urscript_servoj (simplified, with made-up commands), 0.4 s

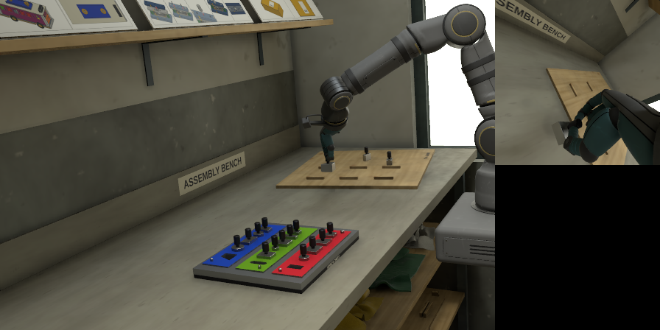R joints 21 13 39 110 -54 61 102, 486 7 103, 2 -3 -100, 54 -84 3, 3, tips 14 27 90, 15 48 91, 6 37 53. Torso joints 442. Base. Camera -134 1381 433, 52 -83 -21, -85 -51 -10
servoj([0.3593, 0.2289, 0.6787, 1.9144, -0.9451, 1.0634, 1.7806])
rq_move(245)
set_thumb([0.014, 0.027, 0.090])
set_index([0.015, 0.048, 0.091])
set_middle([0.006, 0.037, 0.053])
set_torso([0.442])
set_base([0.000, 0.000, 0.0000])

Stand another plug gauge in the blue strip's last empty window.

servoj([0.1521, 0.2593, 0.7967, 1.9063, -0.9914, 1.0364, 1.7457])
rq_move(255)
set_thumb([0.015, 0.032, 0.088])
set_index([0.017, 0.042, 0.088])
